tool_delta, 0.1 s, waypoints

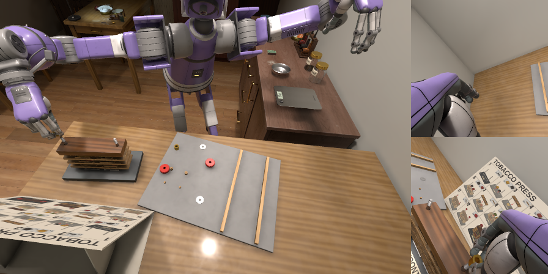R -407 430 371, 1 100 0, 45 -1 -89, 8, tips 15 32 124, 24 56 126, 6 55 125, -10 42 56. L 382 222 554, 0 100 0, -29 0 96, 96, tips 15 12 123, 21 -106 124, 4 -106 125, -13 -107 122. Base. Camera 1438, 3 76 64, 100 -4 0

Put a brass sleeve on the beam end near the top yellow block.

R500501505501500501492t501512497i499494498m501495498r500500500 L499499500 B501500500
